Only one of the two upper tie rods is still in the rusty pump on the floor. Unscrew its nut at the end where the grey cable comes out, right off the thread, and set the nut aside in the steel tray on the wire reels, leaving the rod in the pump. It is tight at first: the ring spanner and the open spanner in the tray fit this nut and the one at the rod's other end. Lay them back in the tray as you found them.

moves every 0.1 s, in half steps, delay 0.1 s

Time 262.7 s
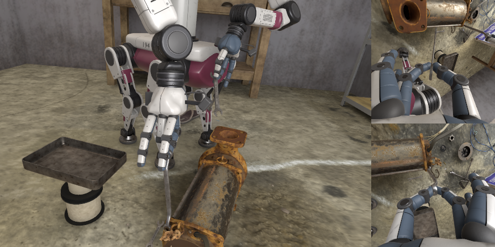C525 R497571364496598480464480409000t500496642i523578645m500506646r477578645e465445383 L530547458467587463466453419000t500506643i523422645m500490646r477423645e607493533

R567506473512500539500
R561510477512500535500
R553510482511500531500
R530514493505500518500
R508516500
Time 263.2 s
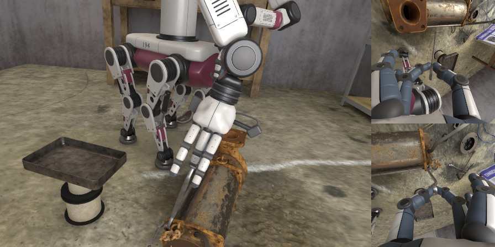C525 R511573359469595490470480407000t500496642i523578645m500506646r477578645e489452385 L530547458468587463466453419000t500506643i523422645m500490646r477423645e607493533

R478510507496500492500
R457502514493500480500
R437502519489500471500
R431504525488500465500
R427508529488500463500e380482504
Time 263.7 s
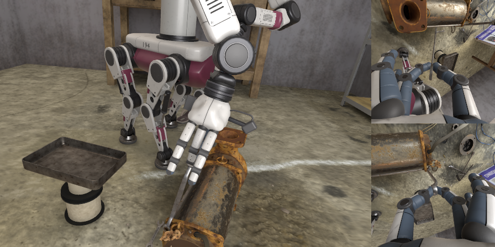C525 R506572360478596485469479408000t500496641i523578645m500506646r477578645e481448383 L530547458467587463466453419000t500506643i523422645m500490646r477423645e607493533

R427514529488500461500e375496518
R427520527488500461500e378508530
R431526527488500461500e388518541
R437530523490500463500e404526548
R443532521490500465500
